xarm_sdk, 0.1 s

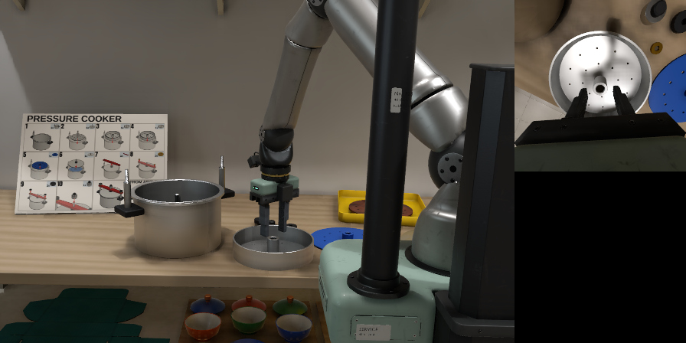R 416 292 65, 0 0 -100, 65 -76 0, 44. Base. Camera -830 323 498, 97 1 -23, 1 -100 2
arm.set_servo_cartesian([415.7, 291.9, 64.7, -179.9, -0.2, 40.2])
arm.set_gripper_position(341)
base.move(0.0, 0.0, 0.0)

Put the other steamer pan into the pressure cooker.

arm.set_servo_cartesian([415.7, 292.0, 51.7, -179.9, -0.2, 40.2])
base.move(-0.1, 0.0, 0.0)
